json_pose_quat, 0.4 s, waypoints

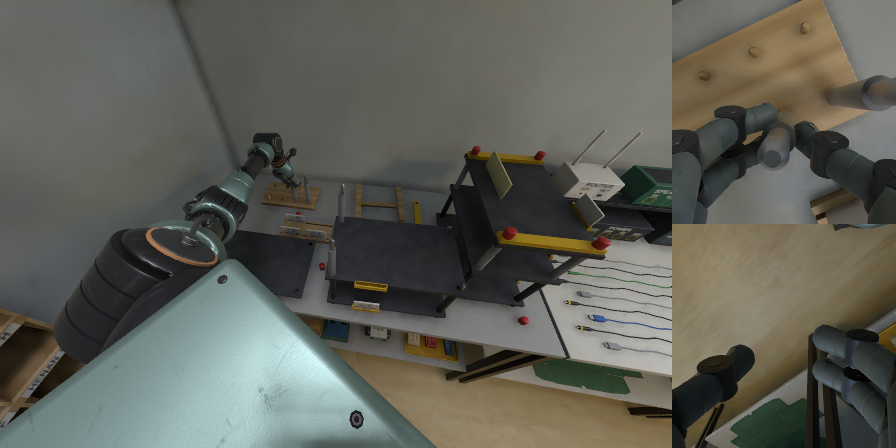R 227 -301 812, 9 -15 -98, 21 97 -13, 36, tips 0 -27 145, 12 26 147, -12 26 147. L 560 657 919, 34 8 -94, 6 -100 -6, 8, tips 0 13 143, 12 -12 146, -12 -12 146. Base. Head 40 50. Camera 111 51 1542, 49 41 -77, 64 -77 0
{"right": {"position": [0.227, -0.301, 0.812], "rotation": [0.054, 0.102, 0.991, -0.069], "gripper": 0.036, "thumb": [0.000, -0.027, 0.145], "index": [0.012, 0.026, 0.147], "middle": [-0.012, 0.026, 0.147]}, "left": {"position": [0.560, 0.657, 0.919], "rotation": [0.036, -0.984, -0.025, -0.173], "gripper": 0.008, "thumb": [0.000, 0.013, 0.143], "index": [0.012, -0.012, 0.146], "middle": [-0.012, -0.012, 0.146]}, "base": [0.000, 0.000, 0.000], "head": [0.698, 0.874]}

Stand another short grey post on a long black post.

{"right": {"rotation": [0.053, 0.102, 0.991, -0.068], "thumb": [0.000, -0.027, 0.146]}, "left": {"position": [0.560, 0.657, 0.924], "rotation": [0.033, -0.984, -0.025, -0.172], "gripper": 0.001, "thumb": [0.000, -0.005, 0.135], "index": [0.012, 0.003, 0.139], "middle": [-0.012, 0.004, 0.139]}, "head": [0.686, 0.874]}
